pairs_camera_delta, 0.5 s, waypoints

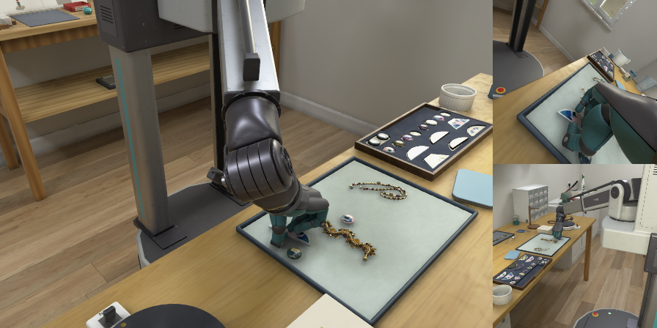R 75 120 716, 2 83 55, 61 -45 65, 6, tips 17 29 104, 18 65 105, 6 36 87, -9 31 78, -18 32 70. Base. Camera 1234, 0 -85 -53

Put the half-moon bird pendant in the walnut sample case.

grip=-6 thumb thumb_x=+1 thumb_y=+4 thumb_z=-3 index index_x=+1 index_y=-7 index_z=-3 middle middle_x=+0 middle_y=-2 middle_z=-4 ring ring_x=+1 ring_y=-1 ring_z=-4 little little_x=+2 little_y=-1 little_z=-4 | base forward=+0 left=+0 turn_left=+0.0
